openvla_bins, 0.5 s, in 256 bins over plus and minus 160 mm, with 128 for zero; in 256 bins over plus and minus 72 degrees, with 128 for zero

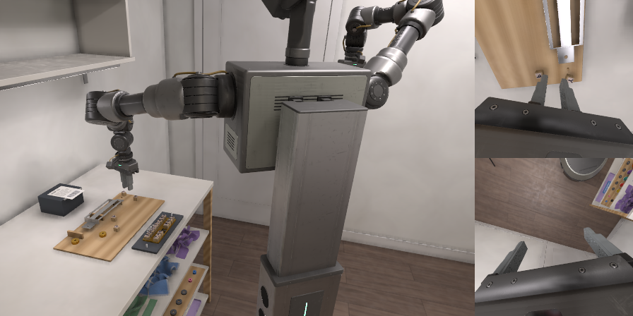R 471 -296 1380, -4 92 39, -95 8 -29, 110. L -469 120 1374, -3 92 39, -83 -24 50, 24. Base. Camera 742, 4 -92 -39

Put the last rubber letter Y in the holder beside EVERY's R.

128 128 128 128 128 128 255 110 133 145 127 132 130 56 128 128 128
